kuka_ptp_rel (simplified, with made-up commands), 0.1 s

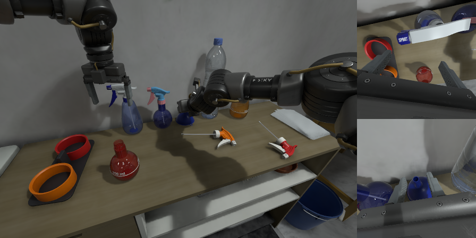R joints 110 4 -115 78 -36 -19 -39, 739 37 70, 75 33 -58, 40 -91 -1, 46. L joints 138 17 -136 76 -77 50 136, 569 274 179, 0 0 -100, 0 -100 0, 110. Torso joints 460. Camera 131 9 416, 83 8 -56, 10 -100 0

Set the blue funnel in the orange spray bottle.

; hold
